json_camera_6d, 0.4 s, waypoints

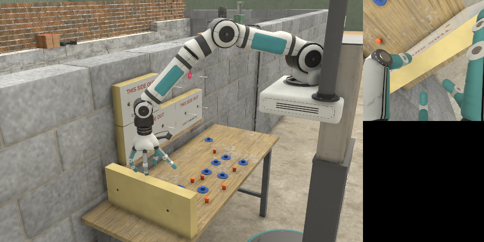R -139 185 1311, 3 93 36, -57 31 -77, 76, tips 0 -46 147, 112 -37 130, 27 37 147, -27 37 147, -113 -36 129. Base. Camera 882, -2 -94 -35
{"arm": {"position": [-0.139, 0.185, 1.311], "rotation": [0.825, 0.178, -0.537, -0.565, 0.309, -0.765], "gripper": 0.076, "thumb": [0.000, -0.046, 0.147], "index": [0.112, -0.037, 0.130], "middle": [0.027, 0.037, 0.147], "ring": [-0.027, 0.037, 0.147], "little": [-0.113, -0.036, 0.129]}, "base": [0.000, 0.000, 0.000]}

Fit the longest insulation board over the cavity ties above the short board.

{"arm": {"position": [-0.143, 0.242, 1.336], "rotation": [0.819, 0.183, -0.544, -0.574, 0.297, -0.763], "gripper": 0.076, "thumb": [0.000, -0.045, 0.147], "index": [0.113, -0.037, 0.129], "middle": [0.026, 0.036, 0.147], "ring": [-0.026, 0.036, 0.147], "little": [-0.113, -0.036, 0.129]}, "base": [0.000, 0.000, 0.000]}
